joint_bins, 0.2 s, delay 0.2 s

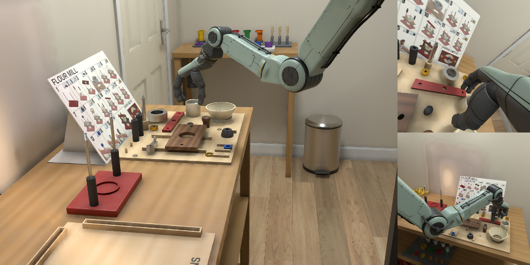R joints -2 28 80 8 -72 -12, 754 65 93, 0 0 -100, 97 24 0, 68, tips 19 12 148, 31 100 150, 8 100 149, -13 49 79. Torso joints 741. Base. Camera -524 1048 582, 73 -58 -36, -63 -77 -3

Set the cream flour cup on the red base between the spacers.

128 135 119 111 131 155 152 128 128 128 128 128 128 128 128 128 128 128 128 128 128 128 128
